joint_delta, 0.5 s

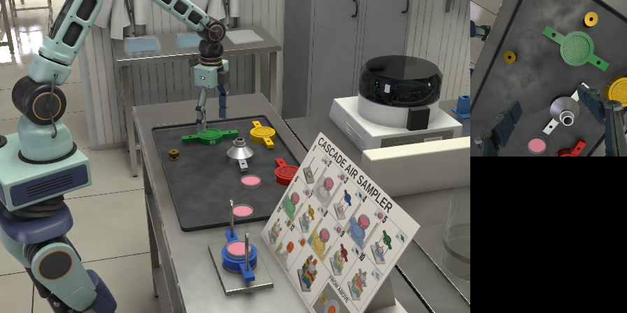R joints -1 30 -7 100 4 51 59, 525 -36 126, -1 0 -100, 92 39 -1, 104. Torso joints 414. Base. Camera -413 -1474 910, 51 72 -47, 81 -58 -1

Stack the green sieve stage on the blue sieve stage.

R429603531402488491522500 B500500500
